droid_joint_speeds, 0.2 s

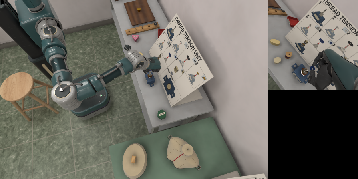R joints 79 96 -79 106 90 -53 3, 465 -449 906, 0 0 -100, 99 13 0, 5, tips 17 32 107, 18 60 108, 6 44 65, -10 42 58, -22 41 52. Torso joints 595. Base. Camera 194 -883 1690, 16 42 -89, 90 -43 -5

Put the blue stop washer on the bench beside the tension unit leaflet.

[-0.01, 0.02, -0.01, -0.06, 0.06, 0.02, -0.10, 1.00, 0.000, 0.000, 0.000, 0.000, 0.000, 0.000, 0.000, 0.001, 0.006, 0.000, 0.000, 0.000, 0.000, 0.000, 0.000, 0.000, 0.000, 0.000, 0.00]
